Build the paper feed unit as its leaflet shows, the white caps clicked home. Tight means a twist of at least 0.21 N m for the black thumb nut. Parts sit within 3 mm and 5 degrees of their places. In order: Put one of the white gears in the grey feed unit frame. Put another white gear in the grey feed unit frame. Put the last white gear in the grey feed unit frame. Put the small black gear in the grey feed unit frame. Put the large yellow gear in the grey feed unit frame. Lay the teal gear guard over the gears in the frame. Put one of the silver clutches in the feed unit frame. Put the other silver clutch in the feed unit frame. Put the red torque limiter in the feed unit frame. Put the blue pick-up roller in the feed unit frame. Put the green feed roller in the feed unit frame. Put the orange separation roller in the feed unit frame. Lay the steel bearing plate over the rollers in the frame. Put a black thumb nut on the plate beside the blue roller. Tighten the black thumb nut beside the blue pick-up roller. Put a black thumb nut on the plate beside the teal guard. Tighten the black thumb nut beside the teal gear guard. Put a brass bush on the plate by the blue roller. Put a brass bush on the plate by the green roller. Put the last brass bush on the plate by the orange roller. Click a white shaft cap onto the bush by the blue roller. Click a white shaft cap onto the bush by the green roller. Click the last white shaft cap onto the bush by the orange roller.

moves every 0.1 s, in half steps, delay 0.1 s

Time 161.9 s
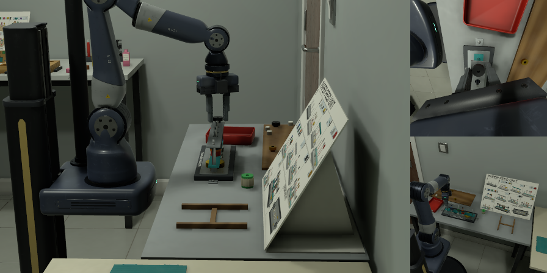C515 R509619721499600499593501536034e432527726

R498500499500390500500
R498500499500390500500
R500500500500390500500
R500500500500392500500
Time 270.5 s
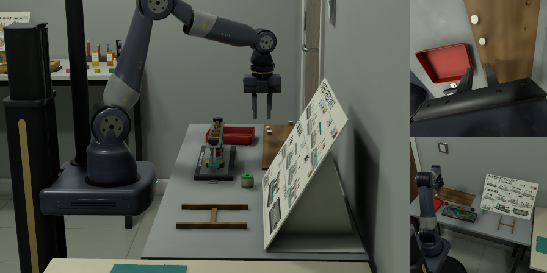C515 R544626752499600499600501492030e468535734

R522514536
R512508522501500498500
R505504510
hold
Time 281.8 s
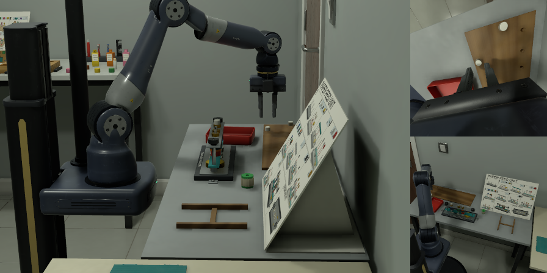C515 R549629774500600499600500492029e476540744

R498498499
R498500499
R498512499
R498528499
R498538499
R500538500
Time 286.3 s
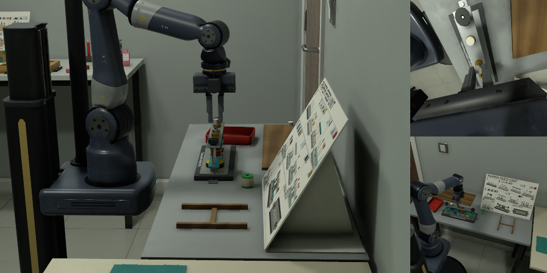C515 R507613696500600500600500492016e432527726

hold
R498504499
R498510499
R500510500
R500508500
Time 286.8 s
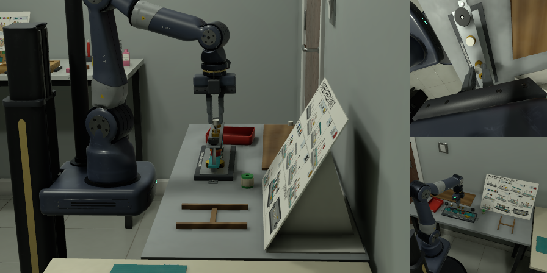C515 R507614696500600500600500492016e432527725

R500506500
R498506499
R498506499
R500506500
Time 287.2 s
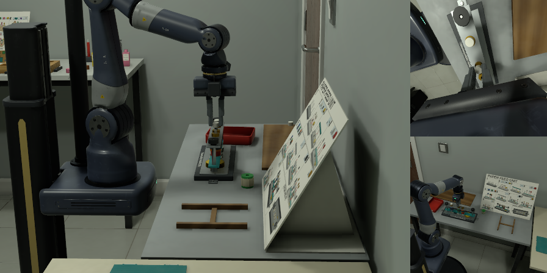C515 R507615696500600500600500492016e433527725

R500506500
R500504500
R498504499
hold
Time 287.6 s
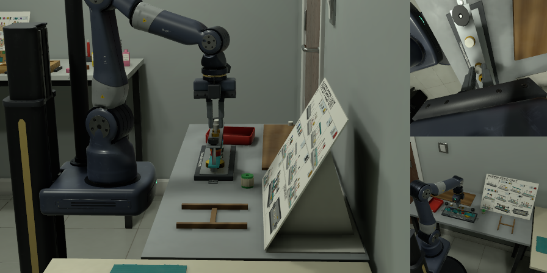C515 R507617696500600500600500492016e433527725

hold
R500502500
R500506500
R500508500
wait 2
R498508499
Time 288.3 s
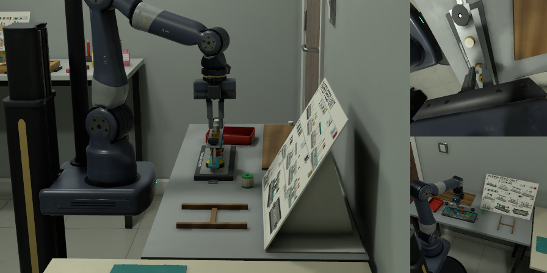C515 R507617696500600500600500492016e434527725

hold
hold
R498510499
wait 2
R498502499
R498496499
hold
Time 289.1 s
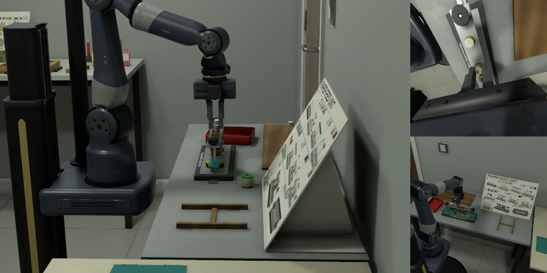C515 R507617696500600500600500492016e433527725

hold
R498500499
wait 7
R500500500500500500513
hold
hold
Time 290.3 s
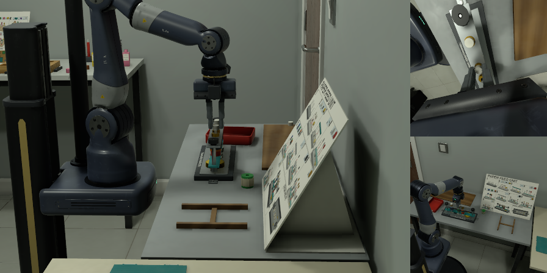C515 R507617696500600500600500492022e434527725

hold
hold
R502488501
R504472505
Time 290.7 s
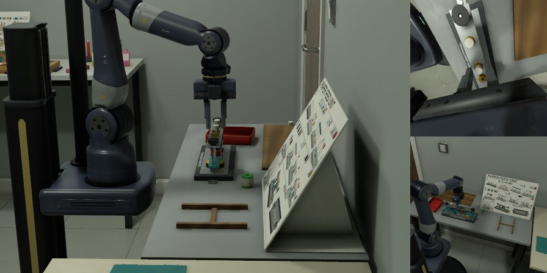C515 R507617696500600500600500492029e434527725

R515468524
R534474551
R552484577
R566494596
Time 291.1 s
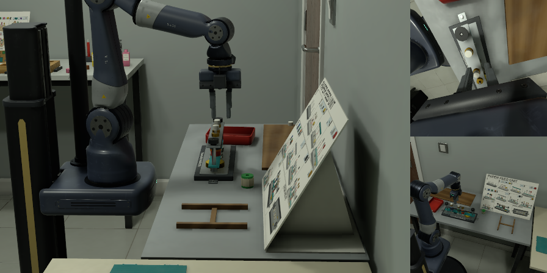C515 R512611704500600500600500492029e433527725

R573506605
R574518606
R574524606
R573526605
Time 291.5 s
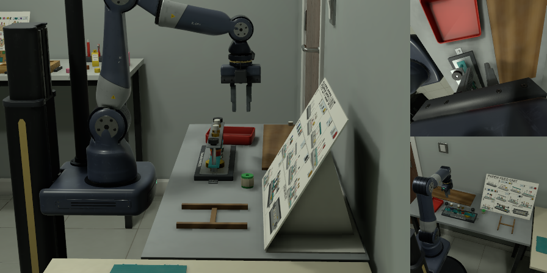C515 R529614729500600499600500492029e449528727

R573526605
R573528605
R573528605
R573528605
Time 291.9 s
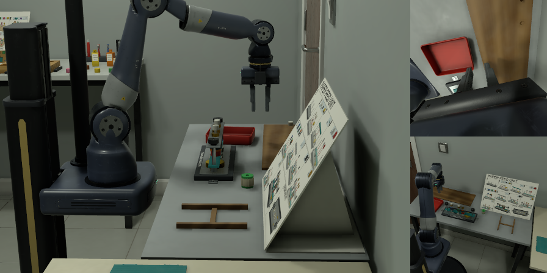C515 R543619750499600499600500492029e462532732

R570526601
R570526598
R564524592
R556522579
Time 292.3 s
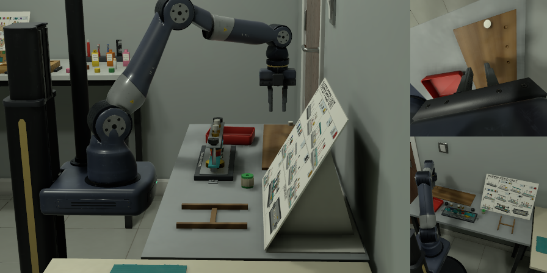C515 R560625774499600499600500492029e483545745

R547518567
R537514553
R527508539
R519506526
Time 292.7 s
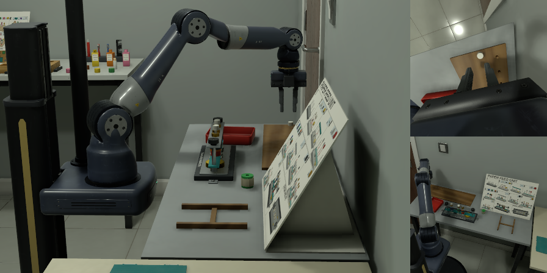C515 R568629786500600499600500492029e491554752

R510502514
R502500504502500501500
R498498499
hold
